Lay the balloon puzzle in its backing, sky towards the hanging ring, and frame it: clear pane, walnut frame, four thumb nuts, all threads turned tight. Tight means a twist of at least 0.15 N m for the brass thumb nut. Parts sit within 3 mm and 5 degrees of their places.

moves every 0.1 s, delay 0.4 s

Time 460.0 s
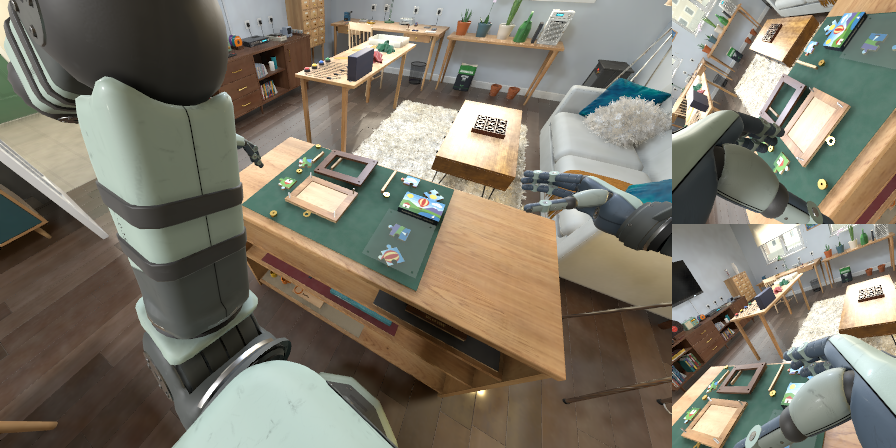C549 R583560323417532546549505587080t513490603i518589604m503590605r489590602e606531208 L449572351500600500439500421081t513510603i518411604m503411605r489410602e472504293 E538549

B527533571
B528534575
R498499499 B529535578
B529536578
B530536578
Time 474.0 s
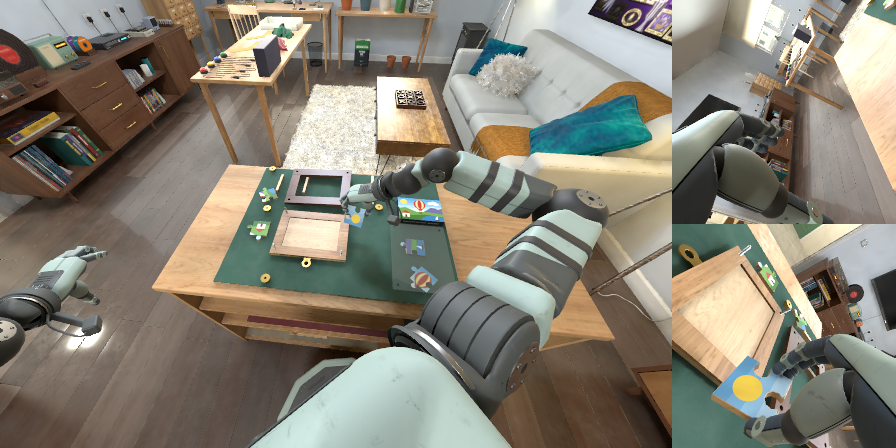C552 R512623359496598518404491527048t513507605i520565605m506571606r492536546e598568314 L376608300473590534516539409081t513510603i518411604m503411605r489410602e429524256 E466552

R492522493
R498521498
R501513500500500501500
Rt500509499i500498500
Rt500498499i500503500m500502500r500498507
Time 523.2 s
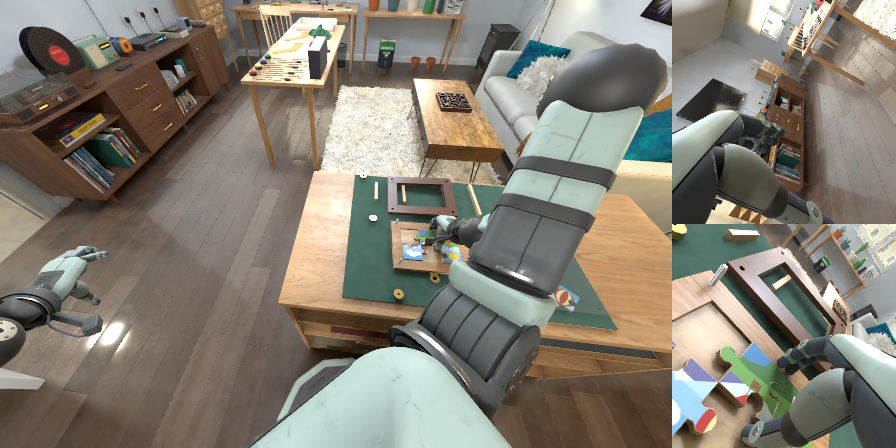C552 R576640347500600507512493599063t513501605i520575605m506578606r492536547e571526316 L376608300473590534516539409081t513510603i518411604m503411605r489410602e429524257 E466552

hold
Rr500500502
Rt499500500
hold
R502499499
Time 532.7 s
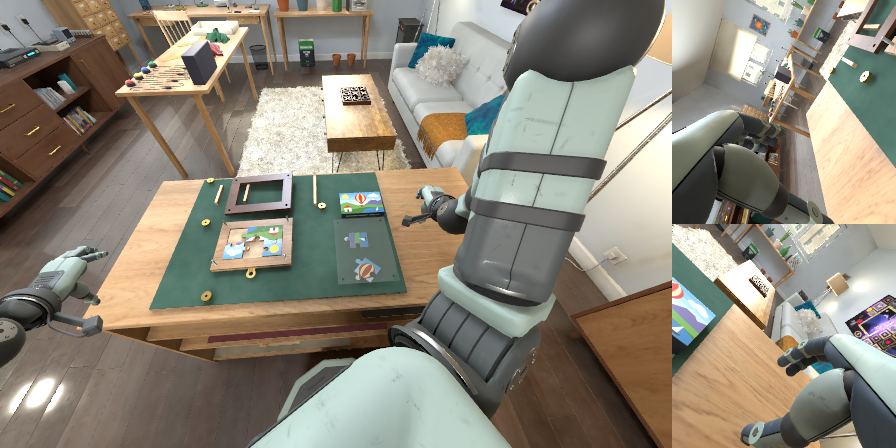C552 R560619358503595530512470595062t513502604i520577605m505577605r492534555e549513310 L376608300472590534516539409081t513510603i518411604m503411605r489410602e427524257 E466552

hold
hold
hold
hold
hold
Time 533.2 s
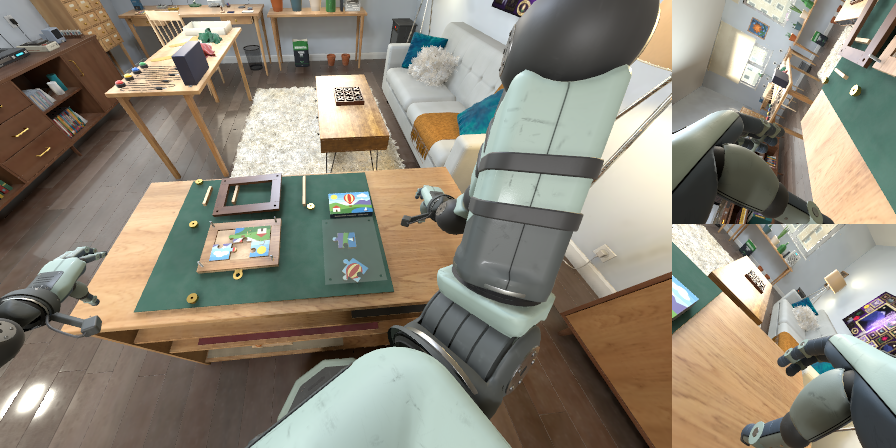C552 R561618358504595530512470595062t513502604i520577605m505577605r492534555e550513310 L376609300473590534516539409081t513510603i518411604m503411605r489410602e429524257 E466552

hold
B500500496
B501502482
B503504465
B504505453
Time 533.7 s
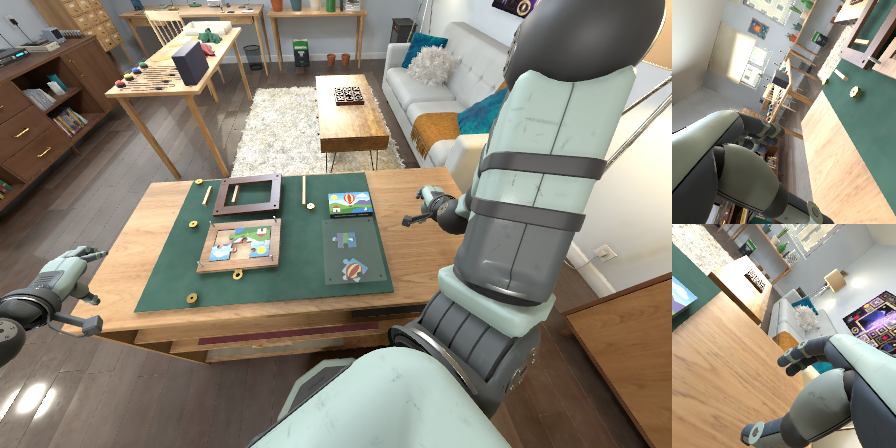C552 R561618358503595530512470595062t513502604i520577605m505577605r492534555e550513310 L376608300473590534516539409081t513510603i518411604m503411605r489410602e429524257 E466552

B504504454
B503503465
B501501485
hold
hold
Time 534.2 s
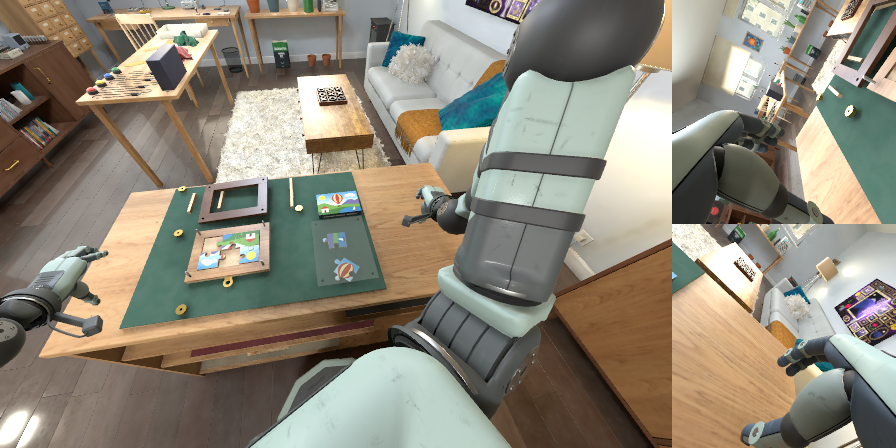C552 R561618358503595530512470595062t513502604i520577605m505577605r492534555e550513310 L376608300473590534516539409081t513510603i518411604m503411605r489410602e429524257 E466552

L500499498
hold
hold
hold
hold
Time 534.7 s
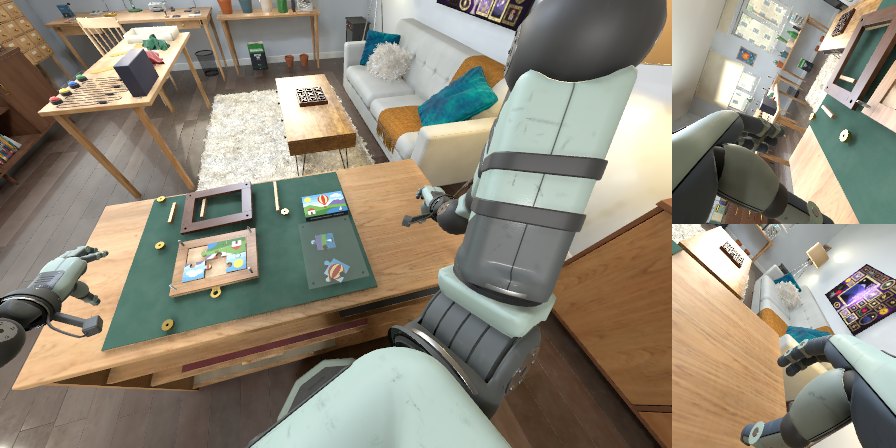C552 R561618358503595530512470595062t513502604i520577605m505577605r492534555e551513310 L376608300473590534516539409081t513510603i518411604m503411605r489410602e429524257 E466552

hold
Le491493488
Le482485475
Le478485468
Le476488467
Le476492467
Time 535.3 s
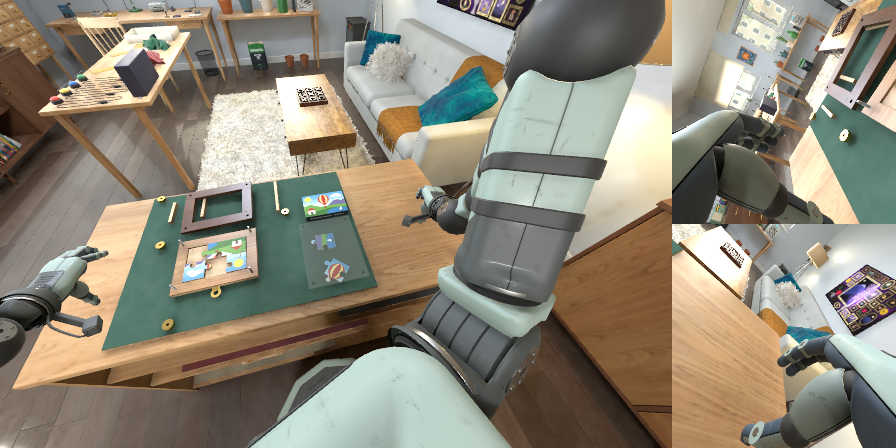C552 R561618358503595530512470595062t513502604i520577605m505577605r492534555e551513310 L376608300473590534516539409081t513510603i518411604m503411605r489410602e429524257 E466552

Le475496466
L500500499e474500465
Le474503466
Le474507466
Le475511467
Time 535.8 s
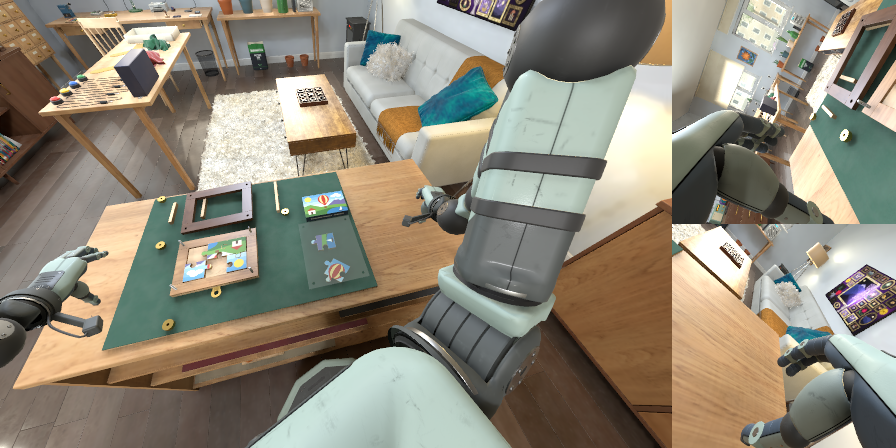C552 R561618358503595530512470595062t513502604i520577605m505577605r492534555e551513310 L376608300473590534516539409081t513510603i518411604m503411605r489410602e418517240 E466552

Le476515468
Le476518469
L501500499e477521471
Le478524473
L504500500499498499500t500499501i500502501m500502500r500502500e484521482
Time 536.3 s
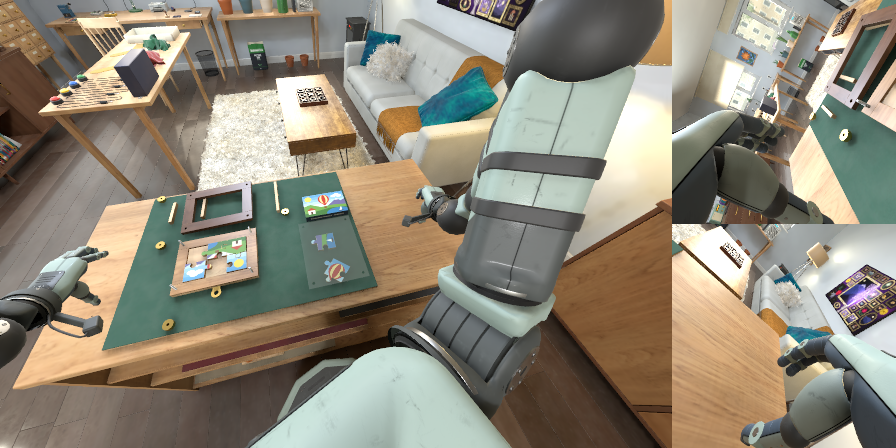C552 R561618358503595530512470595062t513502604i520577605m505577605r492534555e551513310 L376608300473590534515539409081t513510603i518411604m503411605r489410602e404519221 E466552

L519502507494490496500t500495501i500505501m500505500r500505500e502499515
L536504514489482494500t500492501i500508501m500508500r500508500e525476553
L547504519487479493500t500490501i500510500m500510500r500510500
L549504520487477492500t500489500i500510500m500511500r500511500
L548505519488475490500t500489500i500510500m500512500r500511500
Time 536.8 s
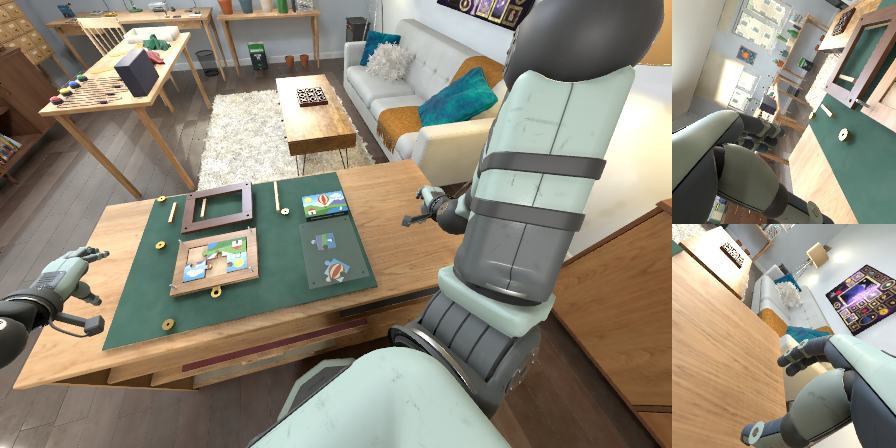C552 R561618358503595530512470595062t513502604i520577605m505577605r492534555e551513310 L377608301473590533516538409081t513510603i518411604m503411605r489410602e393530206 E466552

L547506517489475488500t500489500i500510500m500512500r500511500
R486501497501491500500e511505504 L546507517489475487500t500489500i500511500m500511500r500511500
R468504497502478500500e524513510 L546507517490475486500t500488500i500511500m500511500r500512500
R460505499503471500500e524519516 L548507517492475485500t500496500i500505500m500502500r500506500
R459505499504470500500e521520516 L548507517493475485500t500490498i500506499m500503499r500506500
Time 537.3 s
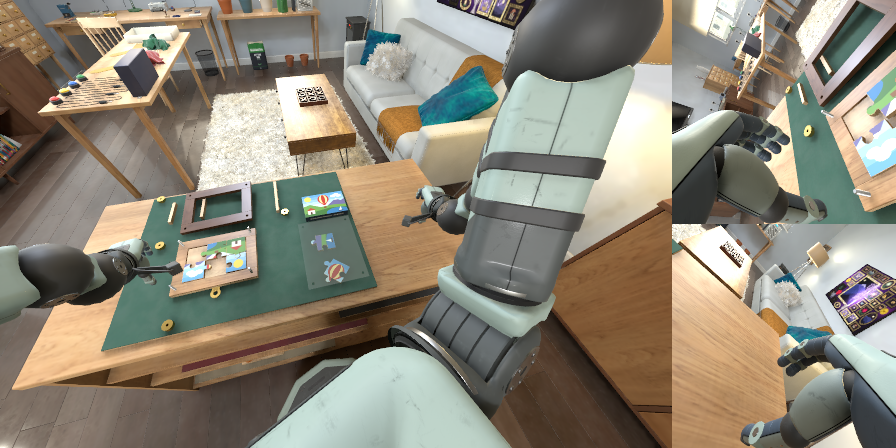C552 R561619358503595530512470595062t513502604i520577605m505577605r492534555e550513309 L400612309480598502554513417058t513496605i518426605m503425605r490425602e414518238 E466552

R457505499504469501500e520519513 L547508516494476484500t500501500i500502500m500502500r500501500
R457505499503469501500e516518510 L546508515496476483500t500498500i500503500m500505500r500503500
R457505498503469501500e508515511 L546507515498476483500i500500501m500502500
R457505498503469502500 L546508515499476483500t501485497i500508498m500503499
R457506499502470503500 L546508514500476483500t500499500i500501500m500501500
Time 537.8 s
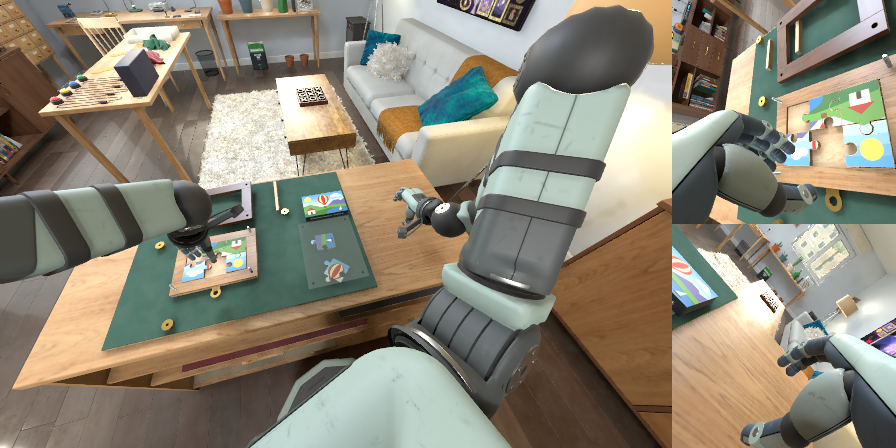C552 R545621358492594532477467591062t513502604i520577605m505577605r492534555e559519315 L427616319510598482585482451033t513483604i518438605m503437605r490438602e432525259 E466552

R458506500502470502500 L546509514501476483500t500496499i500504499m500502500
R458506499502470502500e493517515 L543510513503478484500t499505501i500497501m500500501
R457506499501470503500e492520516 L539512511504480486500
R465509499500475503500 L529516508503484490500
R476515499500482502500 L519521505502490494500
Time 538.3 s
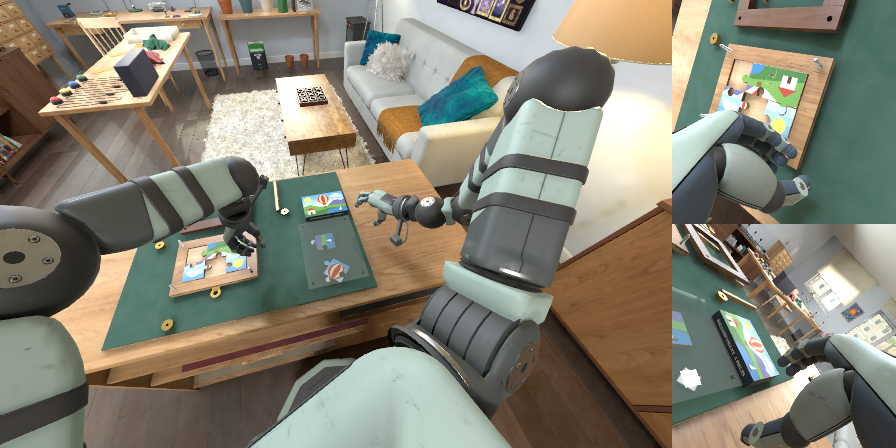C552 R521624358471592527432461562062t513502604i520577605m505577605r492534555e563528321 L454620328547588492588452493019t513474603i518445604m503441605r490441602e440537270 E466552

R487513499501491501500 L510523502502495497500
R495505499501497500500 L503523499
L500515497
R500498498500500500500 L499506497
R500499498
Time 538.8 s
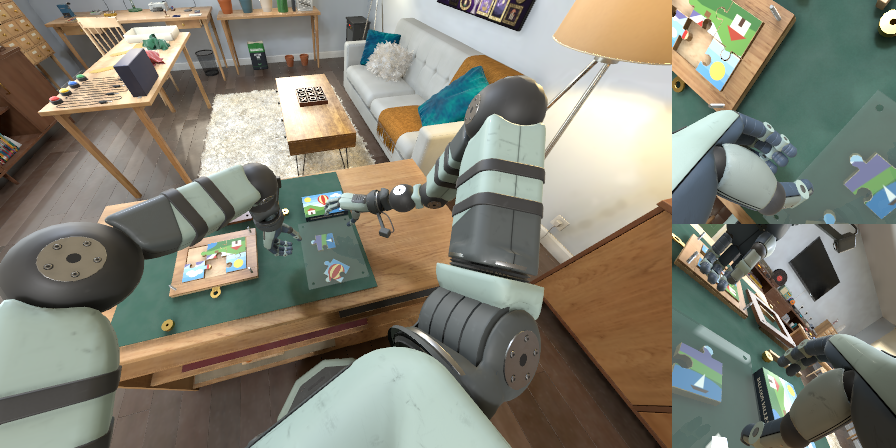C552 R501629358458590511413456523062t513502604i520577605m505577605r492534555e558538329 L473628334564575514573434517025t512479604i518442605m503441606r490441602e439548274 E466552

hold
L500499499
hold
hold
L500498498
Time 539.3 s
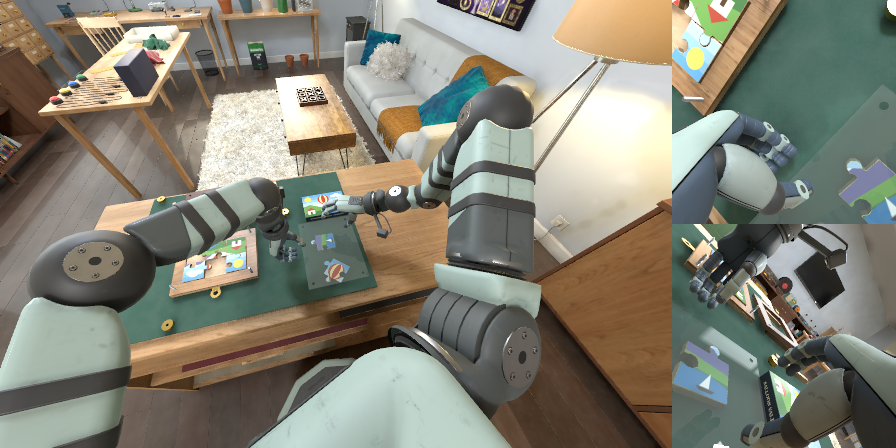C552 R500631358457590510412456520062t513502604i520577605m505577605r492534555e557540330 L474635335565574516572433518025t512479604i518442605m503441606r490441602e438553275 E466552

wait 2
R499504499 L501502499
R498509500 L502505500
R498510500 L503507501
R498508499 L503506501500501500500
R499507499 L503505500
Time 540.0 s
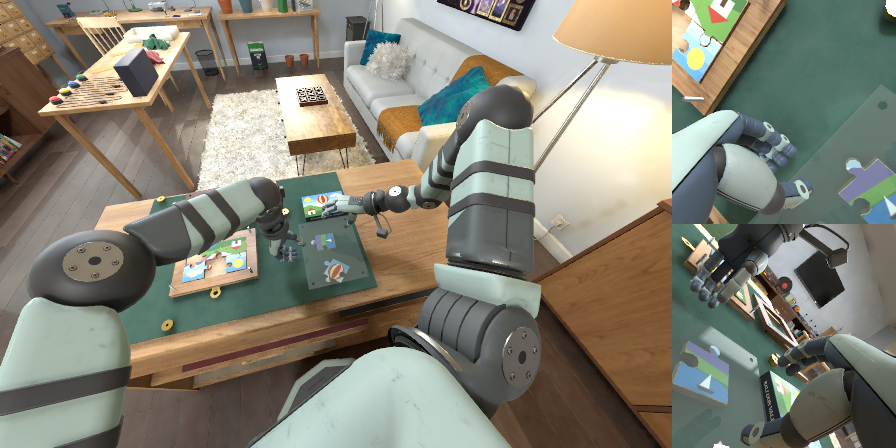C552 R500631358457590510412456520062t513502604i520577605m505577605r492534555e557540330 L474635335565574516572433518025t512479604i518442605m503441606r490441602e438552275 E466552

R499505499 L502505499
R499502498 L501504499
R500501498 L500501499
hold
Rt500499501
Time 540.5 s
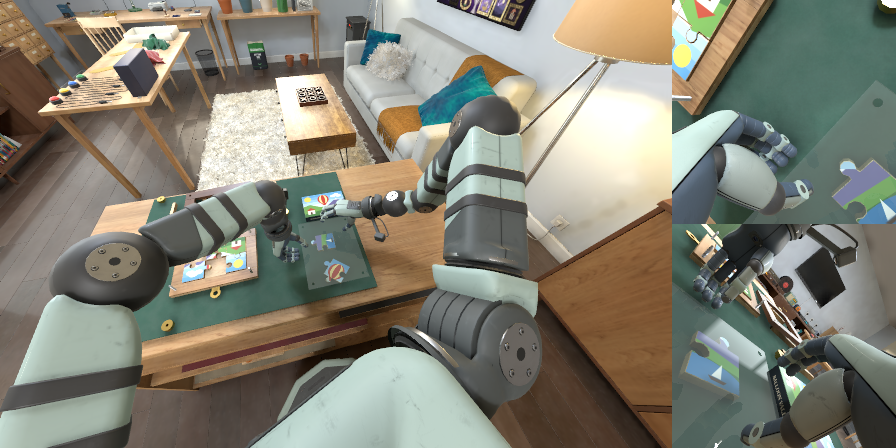C552 R499636358457590510412456520062t513502604i520577605m505577605r492534555e557544332 L476638336565574515572433517025t512479604i518442605m503441606r490441602e440555276 E466552

hold
L503500499
L506501499
L507501499
L507500500
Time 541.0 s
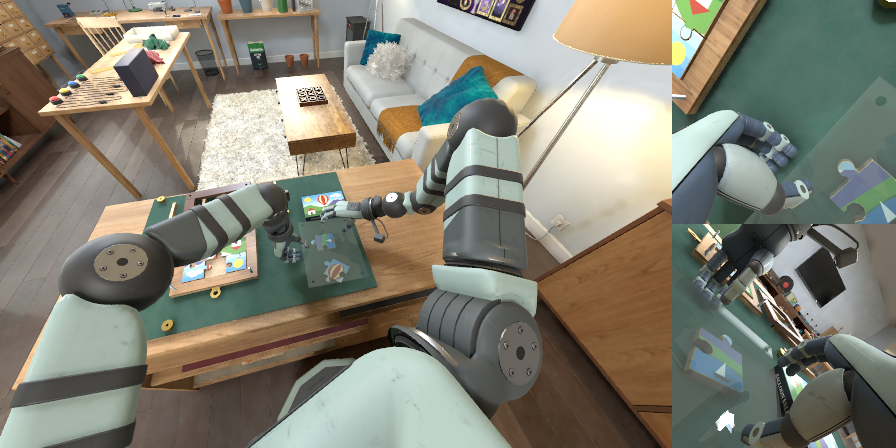C552 R499637358457590510412456520062t513502604i520577605m505577605r492534555e557545333 L476639336565574515573433517025t512479604i518442605m503441606r490441602e441556277 E466552

Rt500498499 L507500500
L506499500
L506499500
L506499499t500499500i500502500m500502500r500502500
L503500498t500496500i500505500m500506500r500505500
